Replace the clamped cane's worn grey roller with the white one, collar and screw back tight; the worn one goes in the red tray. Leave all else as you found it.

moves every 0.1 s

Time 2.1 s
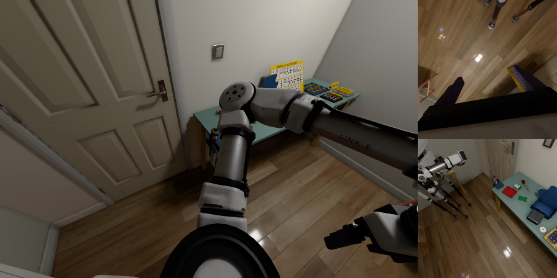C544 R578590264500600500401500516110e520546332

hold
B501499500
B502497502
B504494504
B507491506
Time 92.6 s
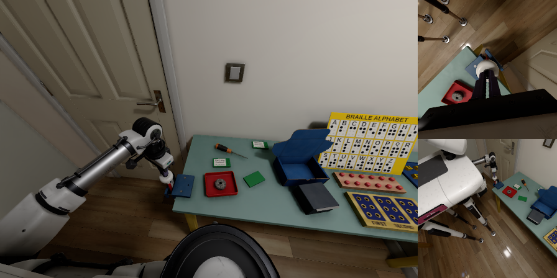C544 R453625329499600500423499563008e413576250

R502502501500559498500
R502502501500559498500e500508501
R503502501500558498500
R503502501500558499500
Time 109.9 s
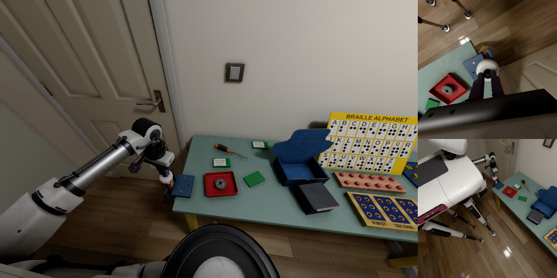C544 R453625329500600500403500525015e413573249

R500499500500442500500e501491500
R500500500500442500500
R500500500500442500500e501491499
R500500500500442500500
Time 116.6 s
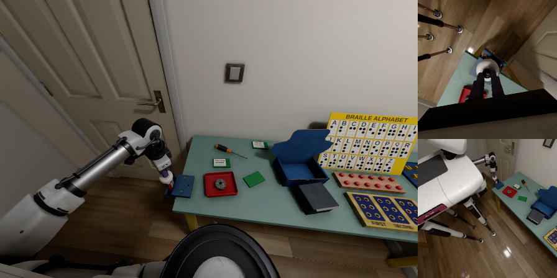C544 R453625329500600500428500569016e413575249

R500500500500442500500
R500500500499442500500e501490501
R500500500499442500500
R500500500500443501500
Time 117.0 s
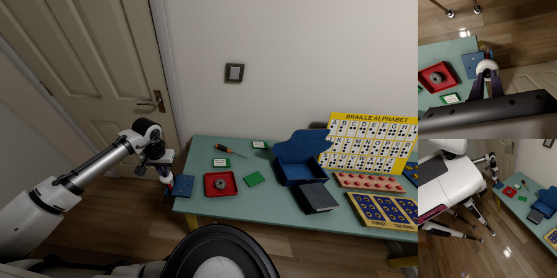C544 R453625329500600500400500494016e413571249

R500501500500443501500e501490500
R500500500500442500500
R500500500500442500500e501490499
R500501500500442500500
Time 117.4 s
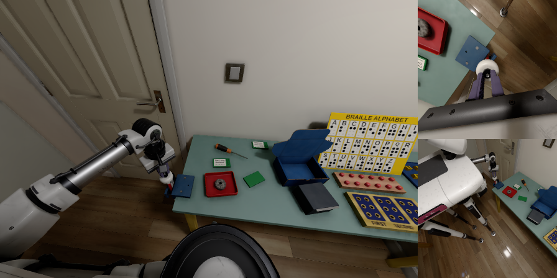C544 R453625329500600500436500423016e413568249

R500501500500442500500e501490498
R500501500500442500500
R500502500500443500500e502488500
R500502500500443500500
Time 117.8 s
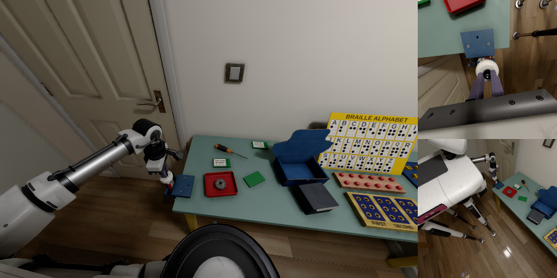C544 R453626329500600500511500401016e414564249

R500502500500446500500
R500502500500465500500e501494499
R500503500500486500500
hold
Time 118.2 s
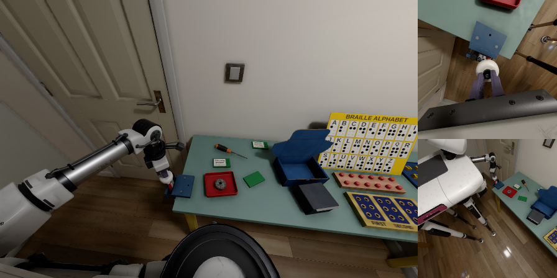C544 R453626329500600501551501414016e414560249

R500502500499500500500
hold
hold
R500503499500501500484
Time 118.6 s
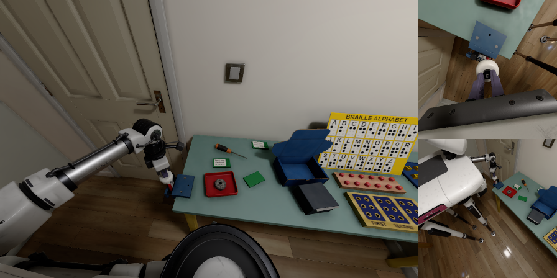C544 R453626329500600500551500414016e415560249

R500503499500502500500
R500503500500504500500
R500503500500509500500
R500503500500526500500
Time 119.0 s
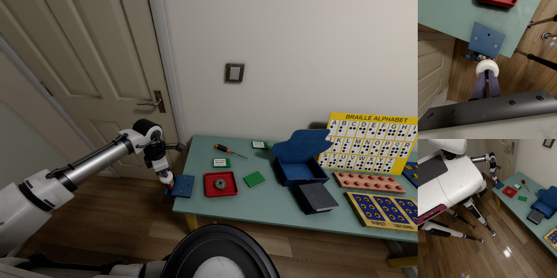C544 R453626329500600500543500410008e414561249

R500503500500545500500
R500503500500555499500e498511499
R500503500500557499500
R500503500500558500500
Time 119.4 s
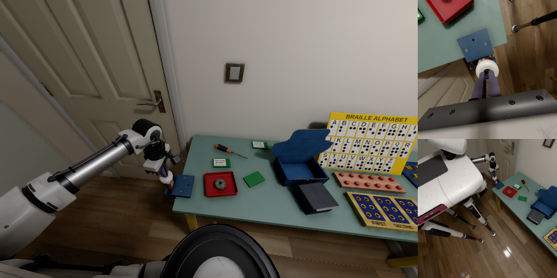C544 R453626329500600500471500404008e414564249

R500503500500558500500e499511502
R500503500500558500500
R500503500500558500500
R500503500499558500500e499510502
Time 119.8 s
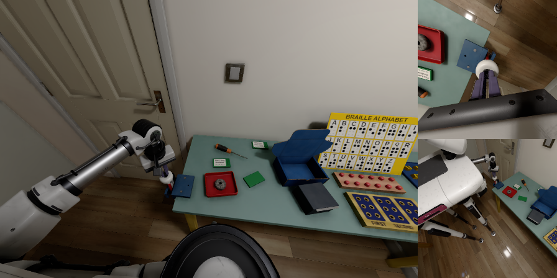C544 R453626329500600500411500454008e413569249

R500503500499557500500
R501503501500558499500e500508503
R501503501500558499500
R501503501500558500500
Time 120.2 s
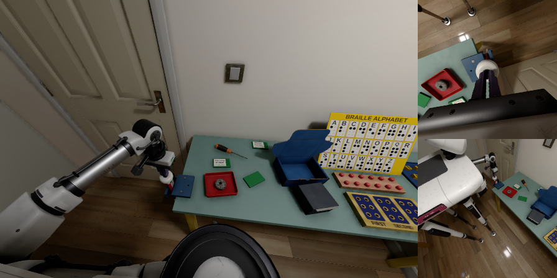C544 R453626329500600500405500531008e413572249

R501503500500558499500e500509501
R501503500500558499500
R501503500500558500500
R501503500500558500500e500509502
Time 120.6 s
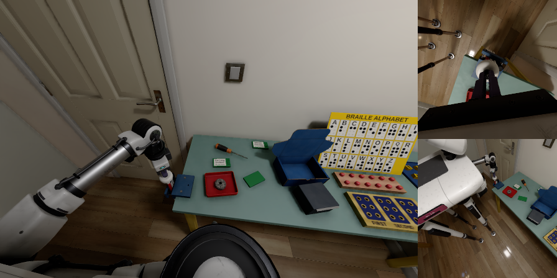C544 R453625329500600501455499589008e413575249

R501503500499558499500
R501503500499558499500e500506502
R501503500499558499500
R501503500500558499500e500505501
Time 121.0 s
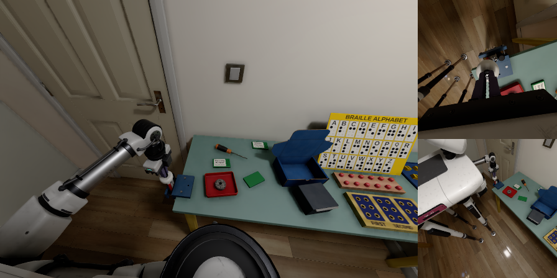C544 R453626329500600500532500595008e413578250

R501503500500557499500
R501503500500551500500
R501503500500541500500
R501503500500525499500
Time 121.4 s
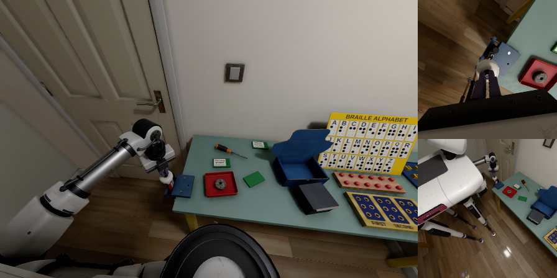C544 R453626329499600500581500559008e413579250

R501503500500512499500
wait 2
R501503500500502500540
R501503500500501500540
R501503500500501500540
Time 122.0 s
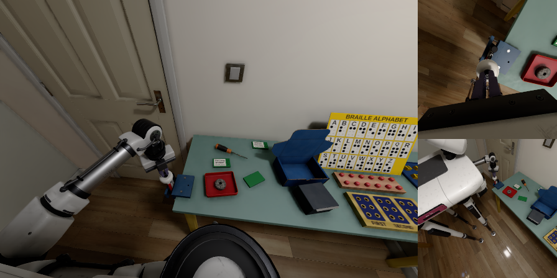C544 R453626329500600500584500555007e413580250

R501503500500501500540
R501503500500501500540
R502503501500501499540
R502502501500501500527
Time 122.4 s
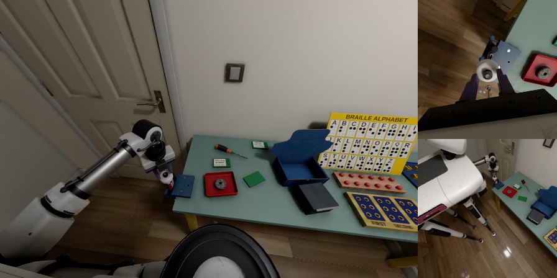C544 R453626329500600500584500554048e413580250

R500500500
hold
hold
R500499500
